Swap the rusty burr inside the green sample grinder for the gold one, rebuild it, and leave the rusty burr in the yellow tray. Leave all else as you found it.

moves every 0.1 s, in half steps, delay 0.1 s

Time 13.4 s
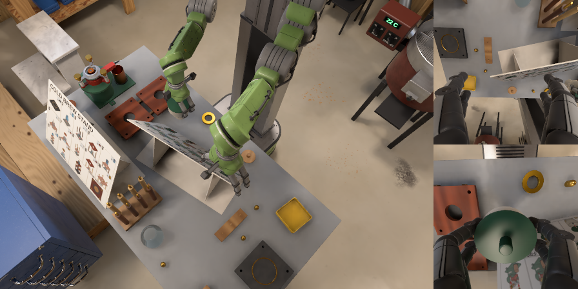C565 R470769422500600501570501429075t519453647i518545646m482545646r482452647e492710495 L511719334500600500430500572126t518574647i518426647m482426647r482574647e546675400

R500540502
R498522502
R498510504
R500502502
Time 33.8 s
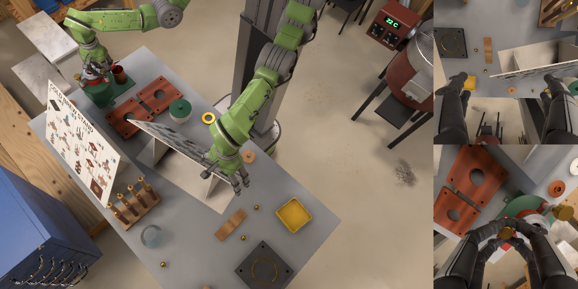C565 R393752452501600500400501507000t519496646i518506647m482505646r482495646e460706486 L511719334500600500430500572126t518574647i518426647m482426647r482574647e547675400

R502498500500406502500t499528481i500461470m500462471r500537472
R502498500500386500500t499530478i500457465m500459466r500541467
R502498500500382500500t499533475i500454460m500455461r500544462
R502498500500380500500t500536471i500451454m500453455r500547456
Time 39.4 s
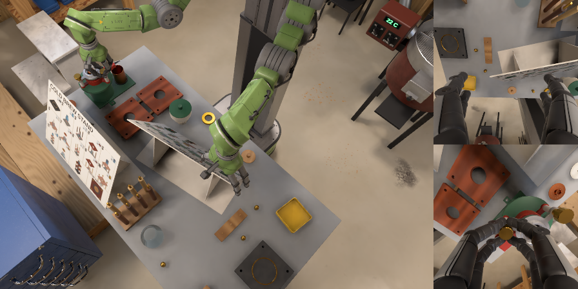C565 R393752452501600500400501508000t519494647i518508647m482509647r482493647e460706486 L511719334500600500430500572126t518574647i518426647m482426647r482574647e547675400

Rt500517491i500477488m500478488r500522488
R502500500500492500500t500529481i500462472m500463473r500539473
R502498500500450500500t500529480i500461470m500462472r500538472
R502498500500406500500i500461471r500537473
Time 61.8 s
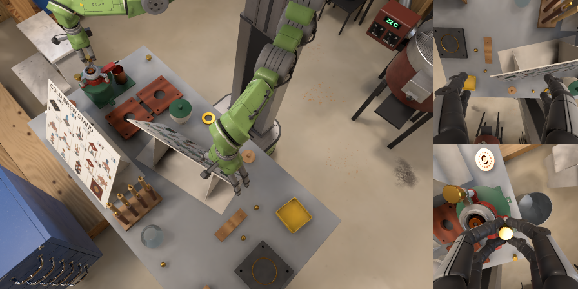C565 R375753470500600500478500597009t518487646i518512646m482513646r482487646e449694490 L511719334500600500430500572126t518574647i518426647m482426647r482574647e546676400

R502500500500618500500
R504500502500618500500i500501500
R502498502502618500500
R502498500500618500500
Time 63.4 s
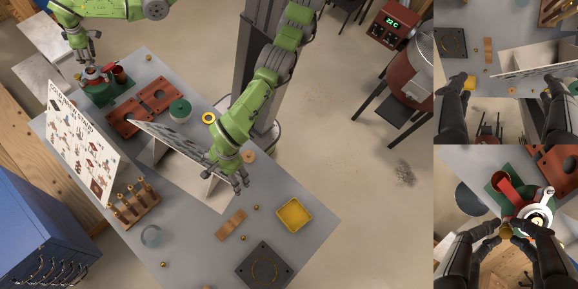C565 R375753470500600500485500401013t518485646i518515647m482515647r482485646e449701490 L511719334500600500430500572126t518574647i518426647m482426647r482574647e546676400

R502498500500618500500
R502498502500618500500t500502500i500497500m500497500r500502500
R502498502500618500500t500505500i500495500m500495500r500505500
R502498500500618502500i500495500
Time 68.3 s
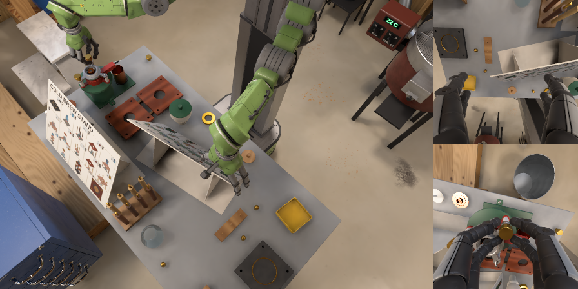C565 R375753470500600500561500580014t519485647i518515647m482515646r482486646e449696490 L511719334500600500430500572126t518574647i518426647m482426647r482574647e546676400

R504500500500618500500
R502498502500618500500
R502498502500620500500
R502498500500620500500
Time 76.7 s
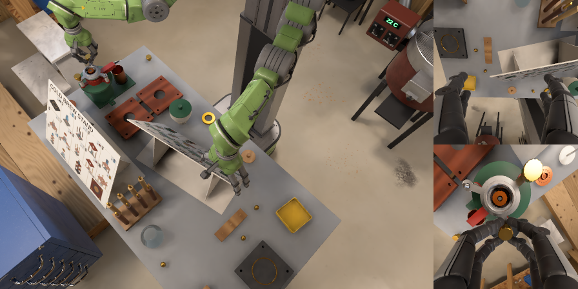C565 R375752470500600500400500499001t518491647i518509647m482509647r482490647e449702490 L511719334500600500430500572126t518574647i518426647m482426647r482574647e546676400

R502498500500526500500t500501500i500498499m500497499r500502499
Rt500516491i500476486m500475486r500523487
Rt500528482i500461472m500460471r500538473
R502498500500492500500t500529481i500459469m500459469r500539471
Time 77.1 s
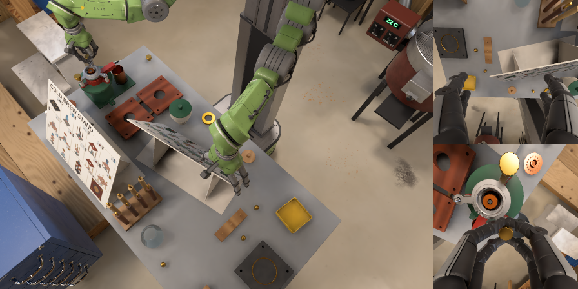C565 R375753470500600501402500520000t518494646i518505646m482505647r482494646e449702490 L511719335500600500430500572126t518574647i518426647m482426647r482574647e546676400

R502498500498450500500t500531479i500457465m500457465r500542467
R502498500498406500500t500534475i500454459m500454459r500545461
R502496500500386500500t500531479i500457465m500458465r500541467
R502496500500382502500t500533475i500454459m500455459r500545461
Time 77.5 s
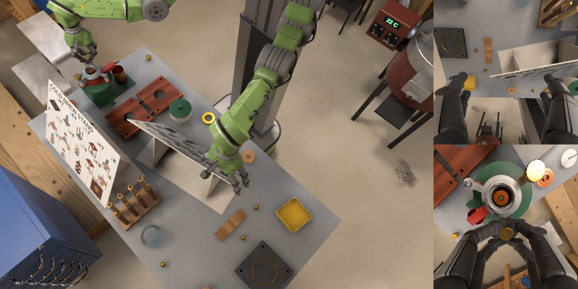C565 R375753470500600500407500464000t519496646i518505646m482504646r482495645e449702490 L511719335500600500430500572126t518574647i518426647m482426647r482574647e546676400

R502498500500380500500t499536471i500451453m500452453r500547455
R502498500500380500500
R502496500500380500500r500547456
R502496500500380500500
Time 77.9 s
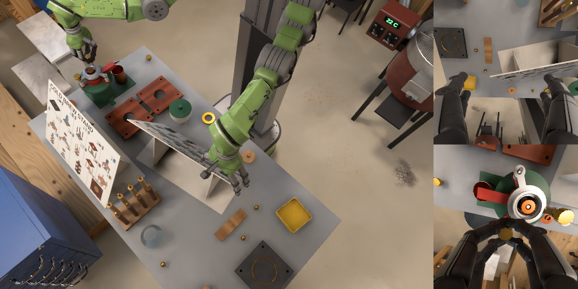C565 R375753470500600500458500409000t519496645i518505646m482504646r482495645e449701490 L511719334500600500430500572126t518574647i518426647m482426647r482574647e546676400

R502498500500380500500t500535472
R502496500500380500500
R502496500500380500500
R502498500500380500500
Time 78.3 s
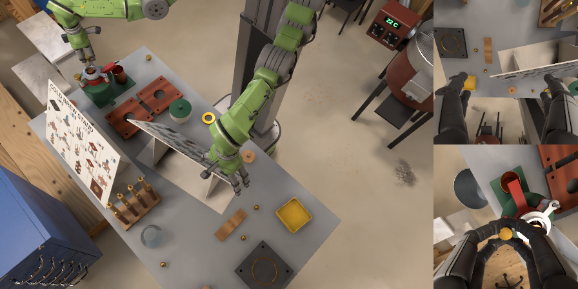C565 R375753470501600500544500410000t519496645i518505646m482504646r482495645e449700490 L511719334500600500430500572126t518574647i518426647m482426647r482574647e546676400

R502496500500380502500
R502496500500380502500
R502498500500380500500
R500496500500382500500
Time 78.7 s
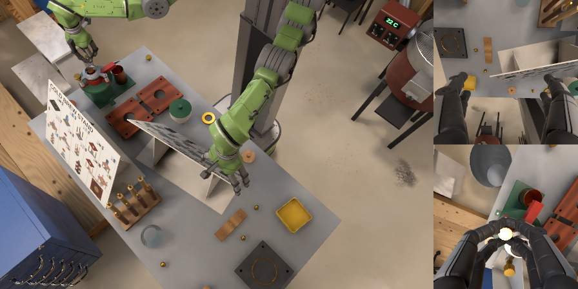C565 R375752470500600500598500478000t519496645i518505646m482504646r482495645e449699490 L511719335500600500430500572126t518574647i518426647m482426647r482574647e546676400

R502496500500382500500
R502498500500380500500
R502498500500380500500
R502496500500380500500
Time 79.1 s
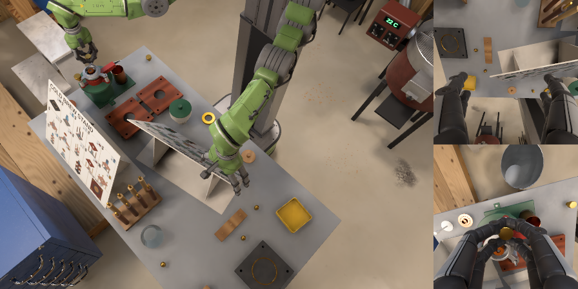C565 R375752470501600500579499561000t519497645i518505646m482504646r482495645e449697490 L511719334500600500430500572126t518574647i518426647m482426647r482574647e546676400

R502496500500380500500e500496500
R502496500498380500500
R502496500498380500500
R502496500500380502500
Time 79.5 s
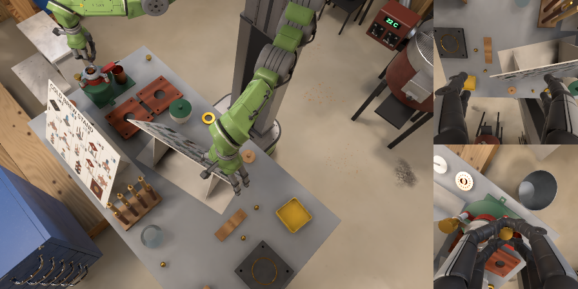C565 R375752470501600500491500600000t519496645i518505646m482504646r482495645e449695491 L511719335500600500430500572126t518574647i518426647m482426647r482574647e546676400

R502498500500380502500
R502498500500390500500t499535473i500451455m500452455r500547457
R502496500500436500500t499526482i500461469m500462469r500538471
R502498498500492500500t499506495i500486491m500487491r500513492
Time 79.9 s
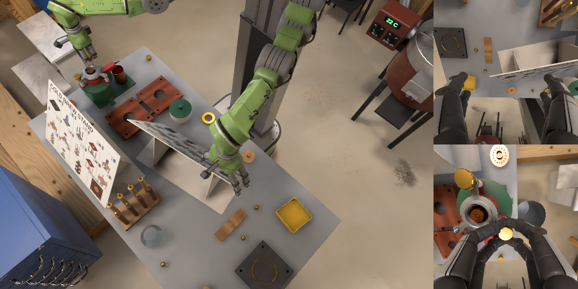C565 R375752470500600500429500571000t519496645i518505646m482504646r482495645e450694491 L511719335500600500430500572126t518574647i518426647m482426647r482574647e546676400

R502498500500552500500t500491501i500507500m500508500r500492501
R502498500500596500500t500489501i500510500m500510500r500490501
R502498500500616500500
R502498500500618500500i500507501m500507501r500492501
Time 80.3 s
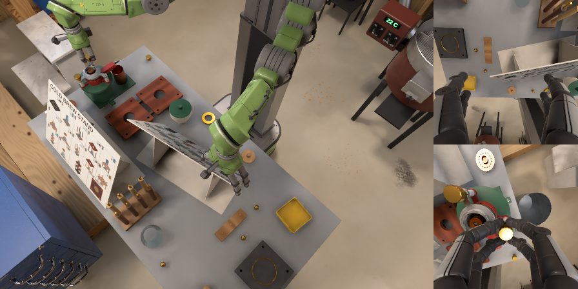C565 R375752470500600500467500594007t518488646i518511646m482511646r482489646e450694490 L511719334500600500430500572126t518574647i518426647m482426647r482574647e546676400

R502498500500618500500i500503501m500503501r500497501
R502498502500620500500
R502498502500620500500
R502498502500618500500r500501500
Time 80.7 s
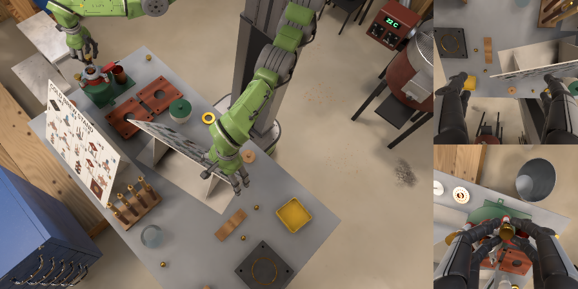C565 R375752470500600500552500585014t518485646i518515647m482515647r482484647e449696490 L511719334500600500430500572126t518574647i518426647m482426647r482574647e546676400

R504500500500618500500
R502498500500618500500
R502498500500618500500
R502498500500618500500
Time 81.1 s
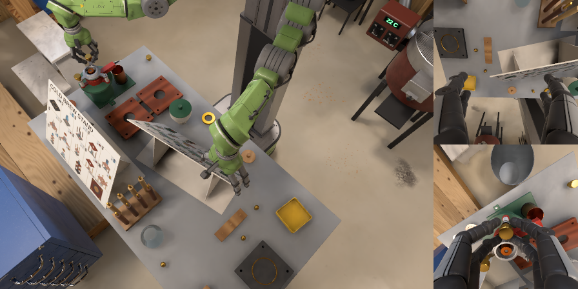C565 R375752470500600500600500504014t518485646i518515647m482515647r482485647e449699490 L511719334500600500430500572126t518574647i518426647m482426647r482574647e546676400

R502498500500618500500
R502498500500618500500
R502498502500618500500
R502498502500618500500
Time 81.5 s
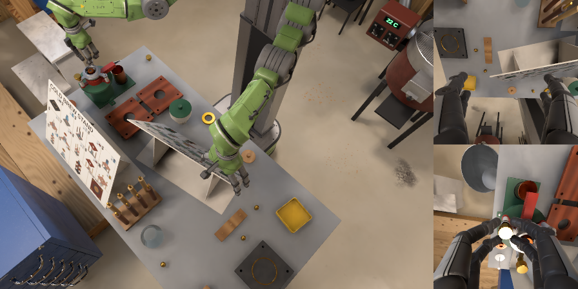C565 R375752470500600500575500433014t518485646i518515647m482515647r482485647e449700490 L511719334500600500430500572126t518574647i518426647m482426647r482574647e546676400

R502498500500618500500
R502498500500618500500
R504500500500618500500
R502498502500618500500
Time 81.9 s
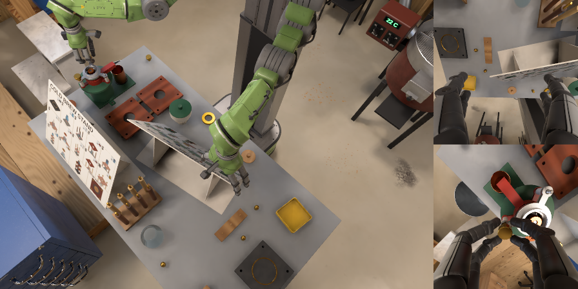C565 R375752470500600500496500400014t518485646i518515647m482515647r482485647e449701490 L511719334500600500430500572126t518574647i518426647m482426647r482574647e546676400

R502498502500618500500
R502498500500618500500t500502501i500497500m500497500r500503500
R502498500500618500500t500504501i500495500m500494500r500506500
R502496500500620500500t500505500i500495500
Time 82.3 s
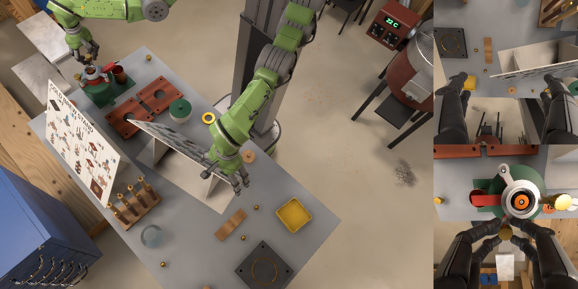C565 R375752470500600500415500448011t518486647i518514647m482513647r482487647e449702490 L511719334500600500430500572126t518574647i518426647m482426647r482574647e546676400

R504500502500620500500t500506500i500494500m500494500r500506500
R502498502500610502500t500506500i500494500m500494500r500506500
R502498500500568502500t500505500i500494500m500494500r500505500
R502498500500526500500t500508496i500489495m500488495r500511495
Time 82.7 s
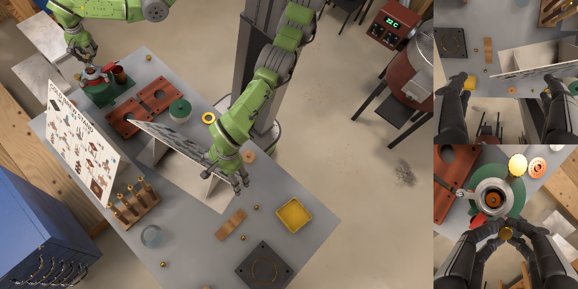C565 R375752470500600500402500518000t519493647i518507647m482508648r482493647e449703490 L511719335500600500430500572126t518574647i518426647m482426647r482574647e546676400

Rt500522487i500469481m500468480r500531480
Rt500533476i500456463m500455462r500545462
R502498500500492502500t500528482i500461471m500460470r500540470
R502496500498450502500r500539471
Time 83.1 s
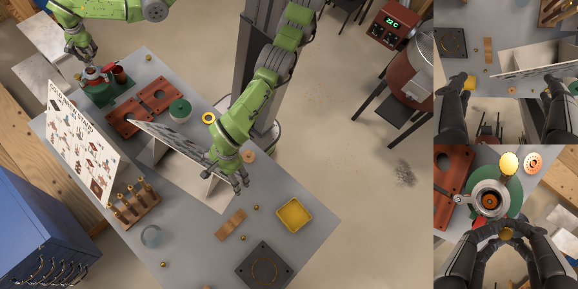C565 R375752470500600500402500519000t519496645i518505646m482504646r482495646e449703490 L511719334500600500430500572126t518574647i518426647m482426647r482574647e546676400

R502496500500406500500m500462471
R502496500500384500500t499528481i500460469m500460468r500541468
R502498500500380500500t499531477i500456463m500456462r500544462
R502498500500380500500t499534474i500453458m500453457r500547457
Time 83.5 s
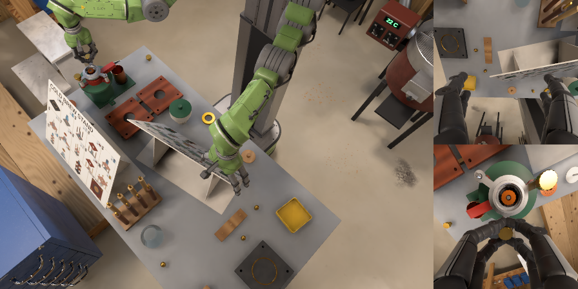C565 R375752470500600500411500454000t519496645i518505646m482504646r482495646e449702490 L511719334500600500430500572126t518574647i518426647m482426647r482574647e546676400

R502496500500380500500t500536472i500452455m500452454r500549454
R502496500500380500500t500535472
R502496500500380500500
R502496500500380500500
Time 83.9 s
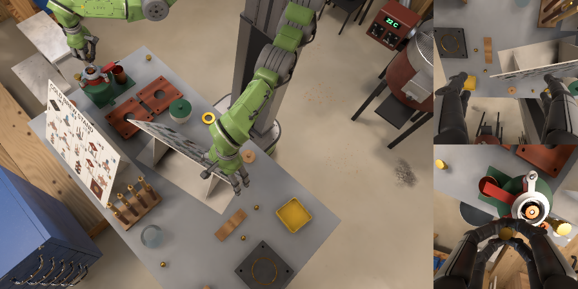C565 R375752470500600500491500400000t519497645i518505646m482504646r482495646e449701490 L511719334500600500430500572126t518574647i518426647m482426647r482574647e546676400

R502496500500380500500
R502498500500382500500
R502498500500382500500
R502496500500380500500
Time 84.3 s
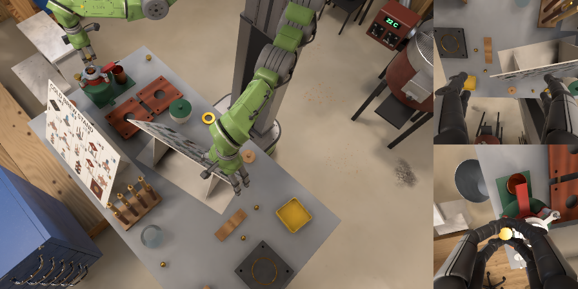C565 R375752470501600500571499429000t519497645i518505646m482504646r482495646e449700490 L511719334500600500430500572126t518574647i518426647m482426647r482574647e546676400

R502496500500380500500
R502498500500380502500
R502498500500380502500
R502498500500380500500
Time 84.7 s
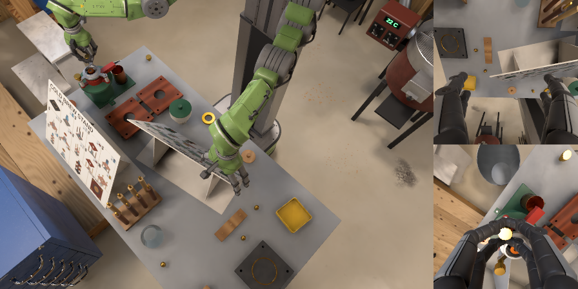C565 R375752470500600500600500499000t519497645i518505646m482504646r482496646e449699490 L511719334500600500430500572126t518574647i518426647m482426647r482574647e546676400

R502498500500380500500
R502498500500382500500
R502498500500382500500
R502498500500380500500
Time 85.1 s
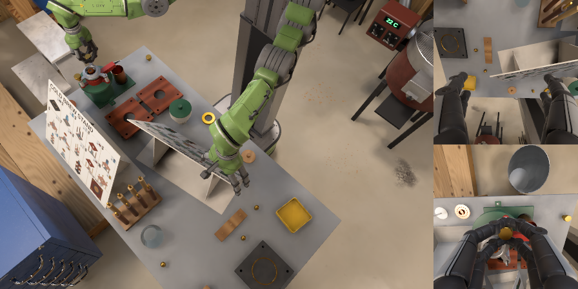C565 R375752470500600500555499584000t519497645i518505646m482504646r482496646e449696490 L511719335500600500430500572126t518574647i518426647m482426647r482574647e546676400

R502498500500380500500
R502496500500380500500
R502498500498380500500
R502498500498380500500
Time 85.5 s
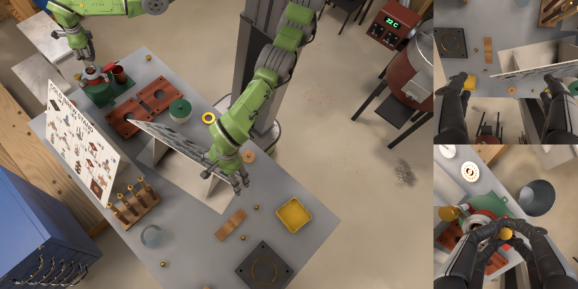C565 R375752470500600500469500595000t519497645i518505646m482504646r482496646e449694490 L511719334500600500430500572126t518574647i518426647m482426647r482574647e546676400

R502496500500390500500e500494500
R502486500500430500500
R502476500
R502472500
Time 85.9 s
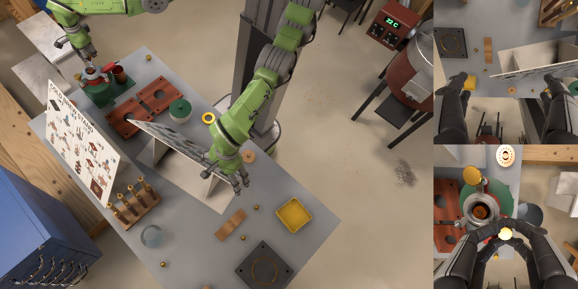C565 R375750470500600500425500566000t519497645i518505646m482504646r482496646e449692490 L511719334500600500430500572126t518574647i518426647m482426647r482574647e546676400

R502476500500500500500t499533475i500453458m500454458r500547458
R502482502t499528481i500459467m500459467r500542467
Rt499529480i500458466m500458466r500542466
Rt500532476i500455460m500455460r500546460
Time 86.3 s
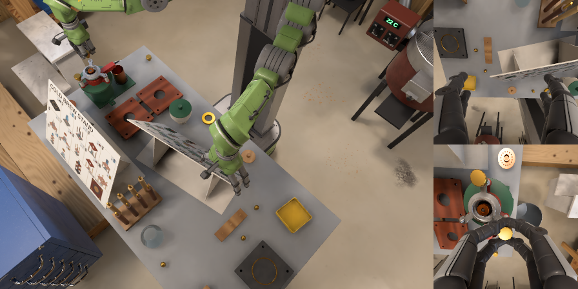C565 R375746470500600500425500566000t519496645i518505646m482504646r482495646e449691490 L511719334500600500430500572126t518574647i518426647m482426647r482574647e546676400

Rt500535473i500452455m500452454r500549454
R504496500500502500500
R509484507500510500500
R518472516500522500500
R531478529500554500500
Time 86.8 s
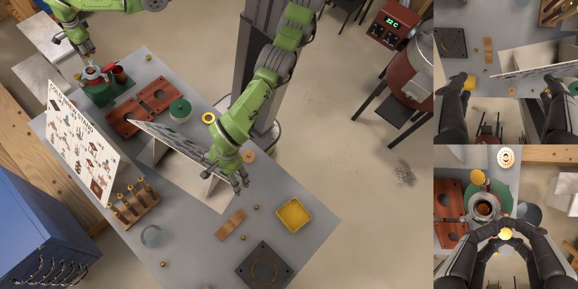C565 R376744471500600500429500570000t519497645i518505646m482504646r482496646e451691491 L511719334500600500430500572126t518574647i518426647m482426647r482574647e546676400

R542490538500588500500
R548502545500604500500
R548508545500608500500
R544520541500610498500
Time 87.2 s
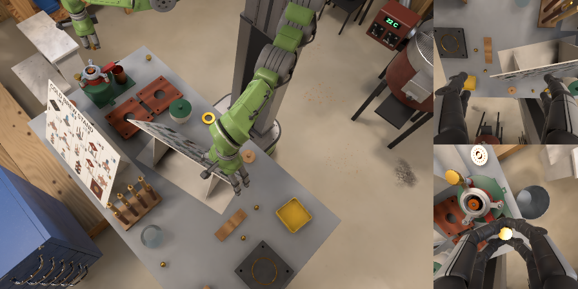C565 R385743479499600500484500599000t519497645i518505646m482504646r482496646e460697496 L511719335500600500430500572126t518574647i518426647m482426647r482574647e546676400

R539532536500610498500
R535544534502608498500
R533550532502608498500
R531550527500608500500
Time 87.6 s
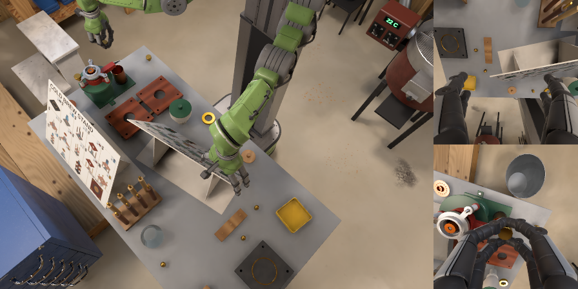C565 R393751486500600500561500579000t519497645i518505646m482504646r482496646e468705499 L511719334500600500430500572126t518574647i518426647m482426647r482574647e546676400

R531550527500610500500
R531550527502610500500
R531552529502608500500
R529550529500608500500
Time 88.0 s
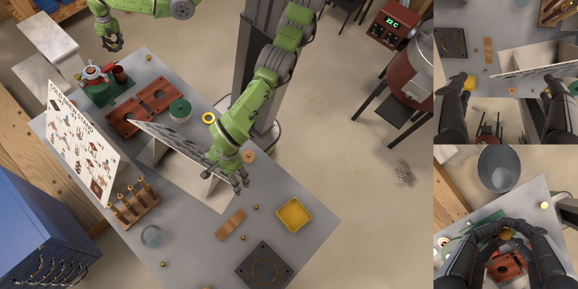C565 R398760491500600500598500520000t519497645i518505646m482504646r482496646e474710500 L511719334500600500430500572126t518574647i518426647m482426647r482574647e546676400

R529550527500610500500
R531550527500610500500
R531552527500608500500
R528556525502600500500
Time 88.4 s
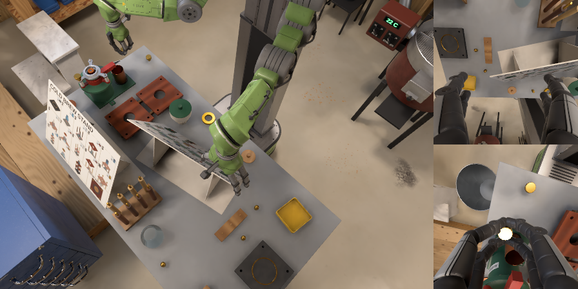C565 R404772497501600500582499443000t519497645i518505646m482504646r482496646e481714502 L511719334500600500430500572126t518574647i518426647m482426647r482574647e546676400

R522560520502586500500
R515562514500552502500
R507560507
R502546500
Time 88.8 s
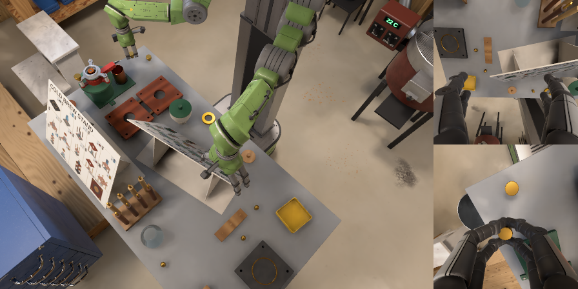C565 R409787502501600500535500406000t519497645i518505646m482504646r482496646e485717503 L511719334500600500430500572126t518574647i518426647m482426647r482574647e546676400

R500526500500500500500
R502510500
R502502500
hold
